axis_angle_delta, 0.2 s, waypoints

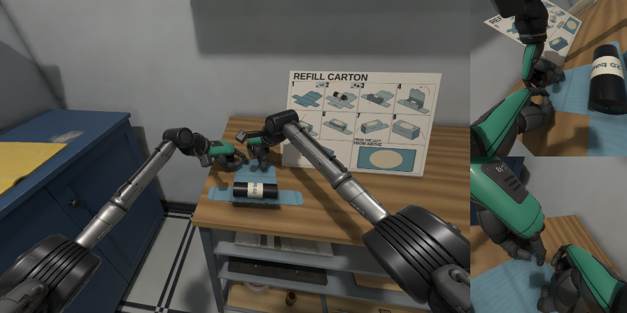R 695 -1 -2, -5 -3 -100, 89 45 -6, 26, tips 16 19 106, 16 75 108, 6 44 74, -10 40 66, -22 39 60. L 660 87 -4, 12 -14 -98, -65 74 -19, 0, tips 33 -78 95, 29 -110 121, 6 -41 64, -10 -38 59, -22 -37 55. Base. Camera 176 9 427, 79 9 -61, 10 -99 -2

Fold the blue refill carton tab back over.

right position: -0.4 0.0 -0.2; rotation: -0.19 0.97 0.12 0.3; thumb: 0.0 0.0 0.0; index: 0.0 -0.1 0.0; middle: 0.0 0.0 0.0; ring: 0.0 0.0 0.1; little: 0.0 0.0 0.0
left position: -0.2 0.2 -1.2; rotation: 0.79 0.61 -0.08 2.5; thumb: 0.0 -0.1 -0.1; index: -0.1 1.5 0.5; middle: 0.0 0.0 0.0; ring: 0.0 0.0 0.0; little: 0.0 0.0 0.0
base: 0.0 0.0 0.0
